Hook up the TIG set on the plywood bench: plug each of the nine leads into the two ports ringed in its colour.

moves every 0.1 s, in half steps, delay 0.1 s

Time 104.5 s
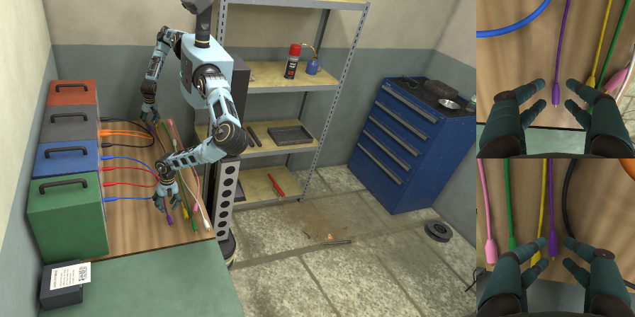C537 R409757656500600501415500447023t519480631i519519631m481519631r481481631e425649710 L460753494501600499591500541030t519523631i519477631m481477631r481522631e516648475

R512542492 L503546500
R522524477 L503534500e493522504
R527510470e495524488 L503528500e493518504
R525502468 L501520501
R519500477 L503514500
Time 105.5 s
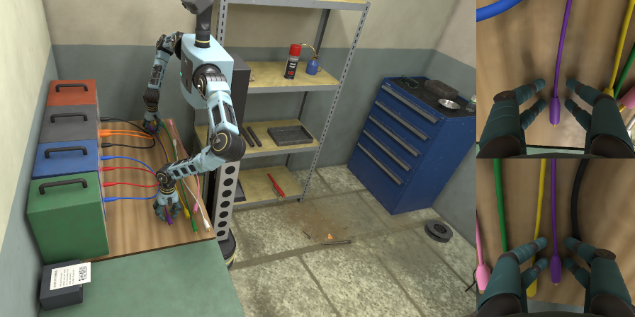C537 R414764650499600501415500447024t518480631i519520631m481520631r481480631e424659706 L461764494500600499591500541029t519523631i519477631m481477631r481522631e514658477

Rt500504500i500496500m500495500r500505500 Lt500495500i500505500m500505500r500495500
hold
Rt500505500i500496500m500495500 Lt500495500i500505500m500505500r500495500
Rt500505500i500496500m500495500r500505500 Lt500494500i500505500m500505500r500495500
Rt500505500i500496500m500499500r500502500 Li500505500m500505500r500495500
Rt500505500i500496500m500501500r500499500 Lt500494500i500505500m500505500r500495500
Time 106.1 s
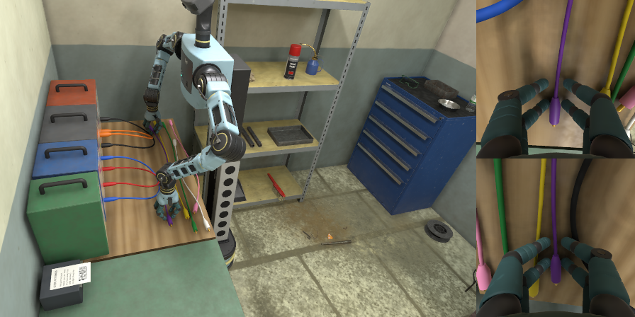C537 R414764650499600501415500447013t518486631i519515631m481516631r481485631e424659706 L461764494501600499591500541019t519518631i519483631m481484631r481516631e514658477

Ri500496500 Lt500494500i500505500m500501500r500499500
Rt500505498i500493497m500490496r500510496 Lt500494500i500505500
Rt500513493i500480490m500475489r500524489 Lt500490496i500515494m500517493r500483493
Rt500519489i500472482m500466481r500533481 Lt500479489i500530482m500534481r500466481
Ri500473484m500468482r500532482 Lt500475484i500535474m500541472r500459472
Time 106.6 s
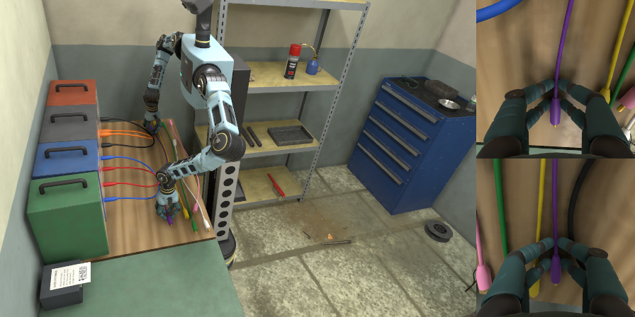C537 R414764650499600501415500447003t518491630i519510630m481514631r481486631e424659706 L461764494500600499591500541003t519510631i519491630m481486631r481514631e514658477

Rt500520489i500471482m500467480r500533480 Lt500480489i500528482m500534480r500466480
R503496500t500520488i500470480m500466478r500534478 L503496500t500475484i500535474m500540472r500460472
R503486500t500521488i500469480m500465478r500535478 L503488500t500474483i500536472m500542470r500459470
R503472497t500522487i500468479m500464477r500536477 L501474501t500476485i500534475m500540473r500461473
R504456496i500468478m500464476r500536476 L500456506t500481490i500527483m500533481r500468481
R504452496i500467477m500463475r500537475 L498452507t500487494i500519490m500525488r500476488
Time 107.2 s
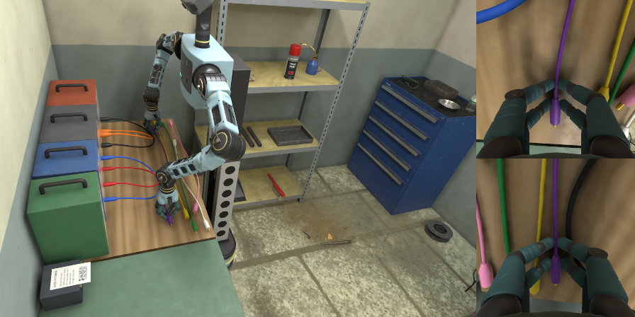C537 R414762650499600501415500447002t518491630i519510630m481513631r481487630e424658707 L461762494500600499591500541002t519510630i519491630m481487631r481512631e515656476

R504460499t500523486m500462475 L498458507t500488494i500518491m500523489r500478489
R504474499t500525484i500464473m500459471r500540471 L501472504r500477489
R503486500
hold
hold
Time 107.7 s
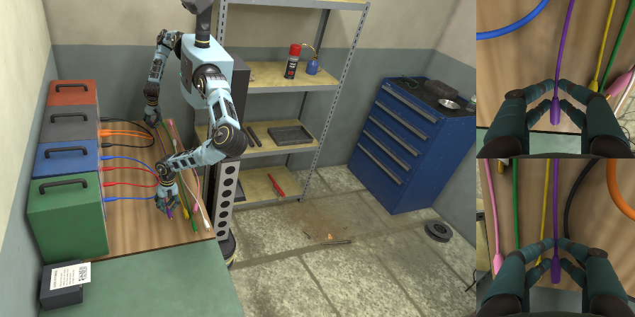C537 R415754649499600501415500447002t518491630i519510629m481513631r481487630e424653709 L460754495500600499591500541003t519510630i519491630m481486631r481513631e515650475

hold
R500492494500494500500 L496488504500510500500
R496480484500486500500 L488474508500520500500
R491460467500472500500 L477452513500540500500
R488442451500458500500 L468432519500556500500
